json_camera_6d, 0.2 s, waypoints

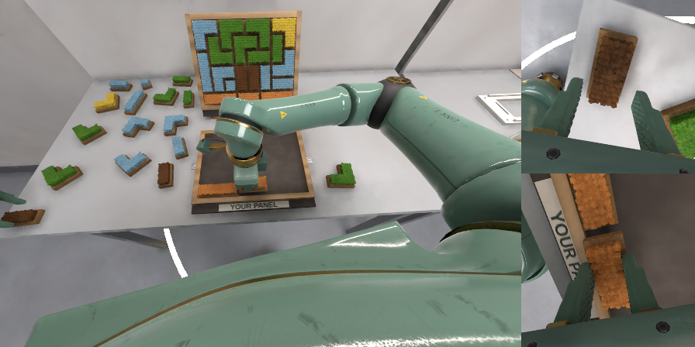R -33 21 465, -1 48 88, -7 -87 48, 29. L -638 100 443, 0 49 87, -13 -86 48, 50. Base. Head -14 61. Camera 478, 0 -48 -88
{"right": {"position": [-0.033, 0.021, 0.465], "rotation": [-0.998, 0.055, -0.040, -0.068, -0.874, 0.481], "gripper": 0.029}, "left": {"position": [-0.638, 0.100, 0.443], "rotation": [-0.991, 0.118, -0.062, -0.133, -0.865, 0.484], "gripper": 0.050}, "base": [0.000, 0.000, 0.000], "head": [-0.239, 1.067]}

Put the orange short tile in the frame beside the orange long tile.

{"right": {"position": [-0.033, 0.024, 0.470], "rotation": [-0.998, 0.055, -0.040, -0.067, -0.874, 0.481], "gripper": 0.000}, "left": {"position": [-0.638, 0.102, 0.447], "rotation": [-0.991, 0.117, -0.063, -0.133, -0.865, 0.484], "gripper": 0.050}, "base": [0.000, 0.000, 0.000], "head": [-0.239, 1.067]}
